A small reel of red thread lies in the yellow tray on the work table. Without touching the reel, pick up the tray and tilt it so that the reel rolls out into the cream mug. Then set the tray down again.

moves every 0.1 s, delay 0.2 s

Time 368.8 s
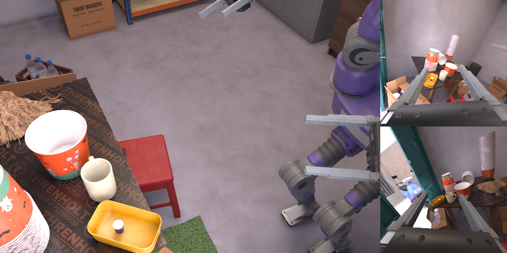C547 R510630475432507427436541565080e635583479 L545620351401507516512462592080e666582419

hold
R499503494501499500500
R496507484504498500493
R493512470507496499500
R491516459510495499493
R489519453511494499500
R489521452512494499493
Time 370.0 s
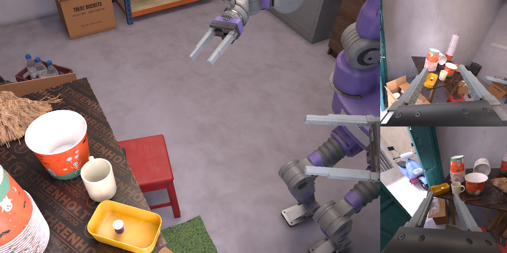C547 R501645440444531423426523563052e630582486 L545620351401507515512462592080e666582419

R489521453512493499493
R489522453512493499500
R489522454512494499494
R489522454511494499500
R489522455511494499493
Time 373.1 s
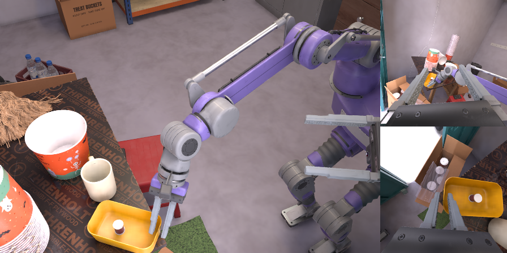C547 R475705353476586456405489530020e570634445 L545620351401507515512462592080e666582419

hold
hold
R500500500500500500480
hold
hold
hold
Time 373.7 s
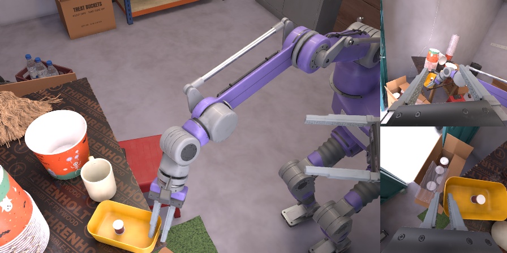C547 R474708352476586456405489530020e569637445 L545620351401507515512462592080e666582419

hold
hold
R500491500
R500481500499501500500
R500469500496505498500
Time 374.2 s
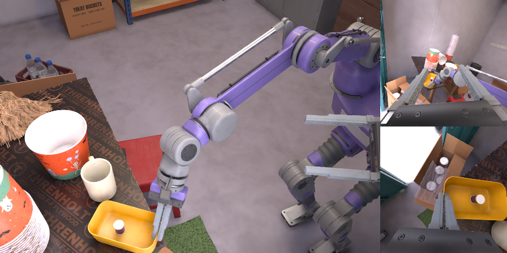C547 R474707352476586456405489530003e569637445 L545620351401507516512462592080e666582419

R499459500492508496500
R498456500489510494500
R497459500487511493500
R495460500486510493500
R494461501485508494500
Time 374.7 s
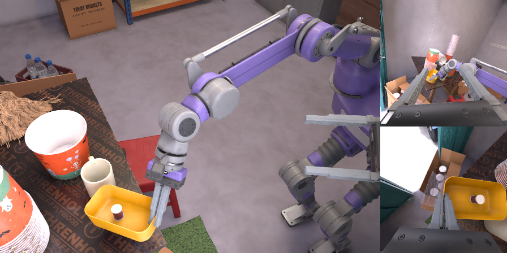C547 R474688352476582448409500542002e571630447 L545620351401507516512462592080e666582419

R492463502484507494500
R490466503483506494500
R488468504482505494500
R486471507482503494500
R486476510482502495500
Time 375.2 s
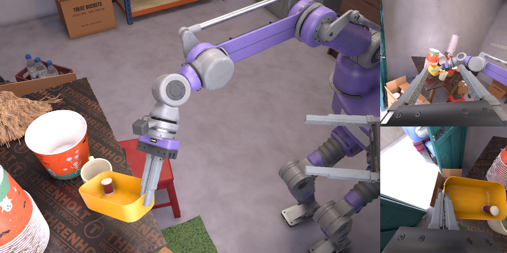C547 R470668353477567429417525551002e571623454 L545620351401507516512462592080e666582419

R486480512482502495500
R486483515482502494500
R486485517482501494500
R488487518483501494500
R489489517485501494500
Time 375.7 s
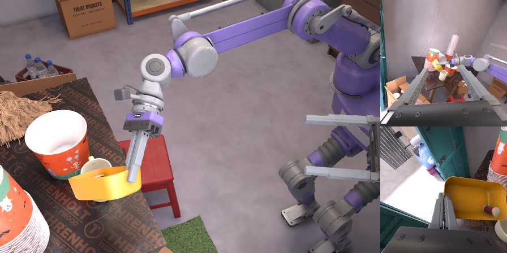C547 R462657359479543412424549542002e568622460 L545620351401507516512462592080e666582419

R492493513488501496500
R496496508492500498500
R499498503
R499499501499500499500
R500500500
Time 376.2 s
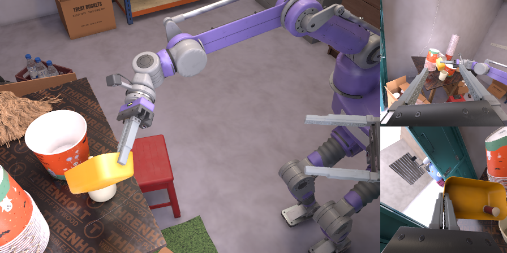C547 R458652366481524405428563530002e565623465 L545620351401507516512462592080e666582419

hold
hold
hold
R498498502497500499500
R496496506494501497500
R494495511490501495500
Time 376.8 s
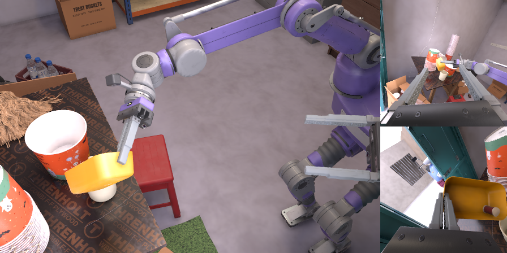C547 R458652366481523405429564530002e565623465 L545620351401507516512462592080e666582419

R493494514487501494500
R491494516486501493500
R490494516486501492500
R489495517486501492500
R489496517486501492500
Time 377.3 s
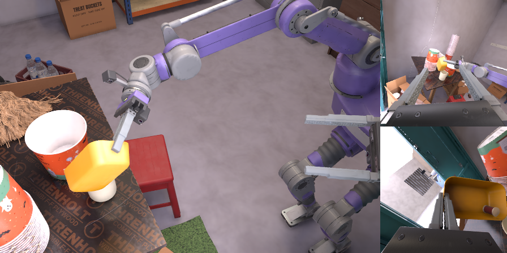C547 R454649373481505402437576516003e563625467 L545620351401507516512462592080e666582419

R490496518486501492500
R489496518486501492500
R490496518486500493500
R489497519486500493500
R490498520486500493500
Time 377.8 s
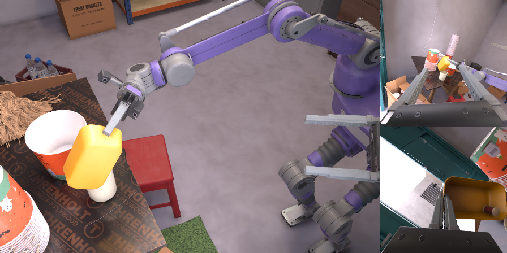C547 R449647382478482404450586495003e559630470 L545620351401507516512462592080e666582419

R490499520486500493500
R491501520485500493500
R491502521485500494500
R493504519487499495500
R494504516489499496500
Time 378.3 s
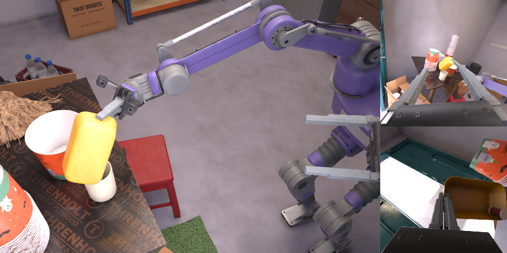C547 R443647393475460412462588472002e555638472 L545620351401507516512462592080e666582419

R496503511492499497500
R498502506495500498500
R499500503497500499500
hold
R500500500
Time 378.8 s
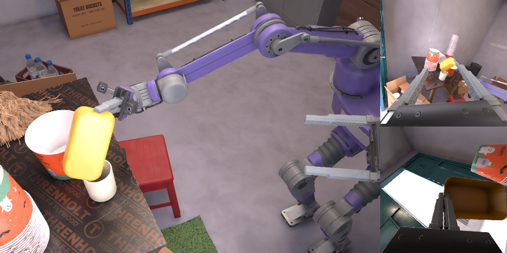C547 R441648400473449419467584458002e552645473 L545620351401507516512462592080e666582419

hold
hold
hold
hold
hold
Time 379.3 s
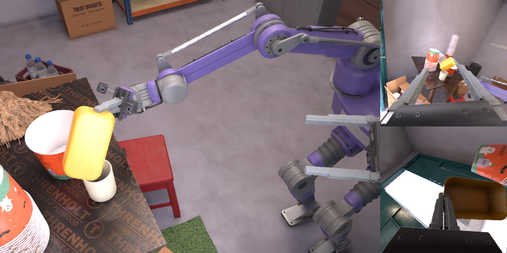C547 R441648400473448419467584457002e552645473 L545620351401507516512462592080e666582419

hold
R502498494504500502500
R504497488508501503500
R507496483512501504500
R509496478515501506500
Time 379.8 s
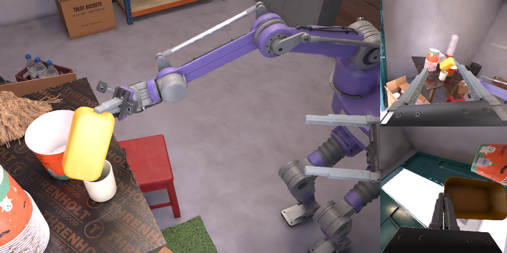C547 R441648398474451417466585461002e553644473 L545620351401507515512462592080e666582419

R510497476517501507500
R511499476517500508500
R512501477517500509500
R512503477516500509500
R512504478516500509500
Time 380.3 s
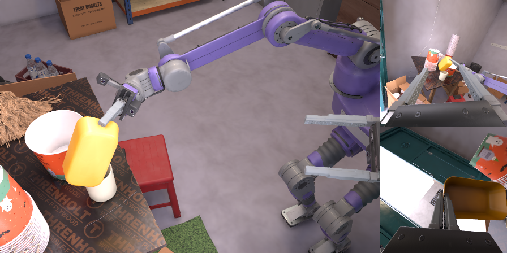C547 R446647386477474406454588487002e557635471 L545620351401507516512462592080e666582419

R513505479516499509500
R513505480516499509500
R512505480516499509500
R511505481516499509500
R511506481516498509500
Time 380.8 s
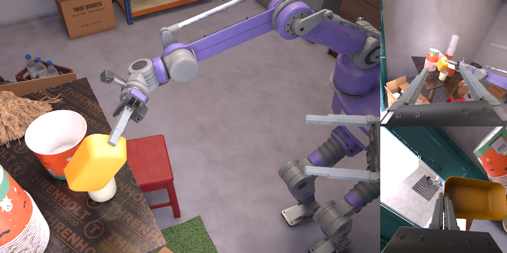C547 R453649375480500402440579512002e561627469 L545620351401507515512462592080e666582419

R511508482517498509500
R510509483517499508500
R510510482517499508500
R511511481517499507500
R512512482517499507500
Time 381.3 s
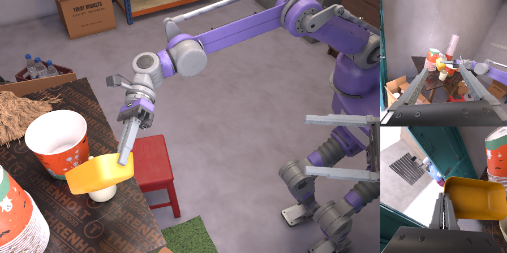C547 R459653365481527406428561532002e565623465 L545620351401507515512462592080e666582419

R514513482518499506500
R514515484518499506500
R514518486518499506500
R514522489517498506500
R513526492517497506500
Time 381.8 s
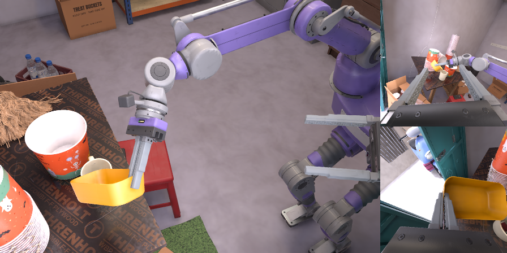C547 R466661355478554419421539547002e569622459 L545620351401507515512462592080e666582419

R512530495518496506500
R511533497518495506500
R509536498517494506500
R507538499515493506500
R505539500514491507500
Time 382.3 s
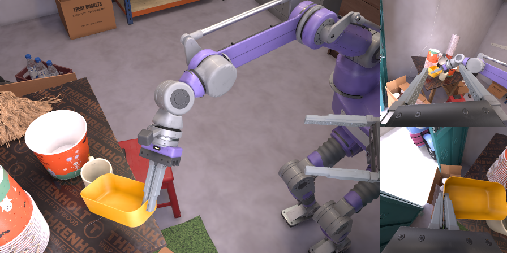C547 R472676352476574438414513549002e571624452 L545620351401507515512462592080e666582419

R504539500514489507500
R502539500512489506500
R501538501510490505500
R501532501506494504500
R501524500
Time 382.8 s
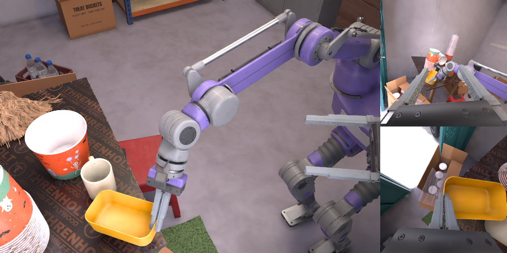C547 R474698352476585453406492534002e570633446 L545620351401507515512462592080e666582419

R500516500501499500500
R500509500
R500504500
hold
R500501500
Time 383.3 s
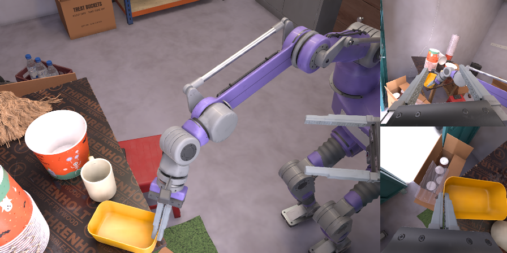C547 R474708352476586456405488529003e569637445 L545620351401507515512462592080e666582419

hold
R500501500500500500518
hold
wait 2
R500499500
R502492502
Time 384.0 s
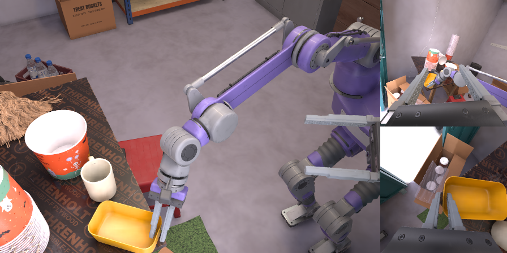C547 R474708352476586456405488529021e569637445 L545620351401507516512462592080e666582419

R504484505
R508476511
R512471516500500500540
R515471519500500500540
R517473522500500500540
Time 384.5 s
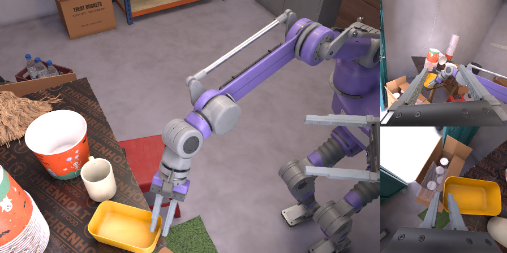C547 R476702354476586456405488529021e571630447 L545620351401507516512462592080e666582419

R519476524500500500540
R519480525500500500533
R516485521
R512490515
R507496508
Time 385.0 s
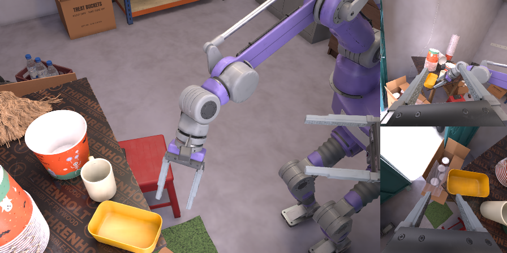C547 R486688366475586455405488529072e581610457 L545620351401507516512462592080e666582419

hold
hold
hold
hold
hold
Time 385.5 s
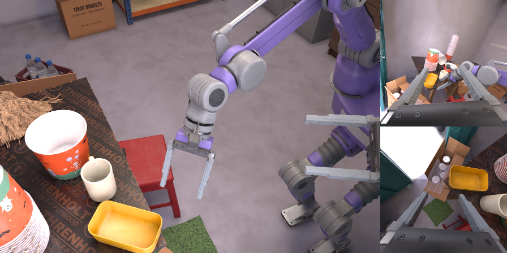C547 R489685371475586455405488529080e584605460 L545620351401507516512462592080e666582419

hold
hold
hold
hold
hold
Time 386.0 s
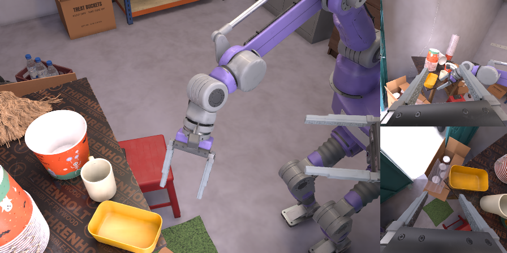C547 R489685371475586455405488529080e584605460 L545620351401507516512462592080e666582419

done
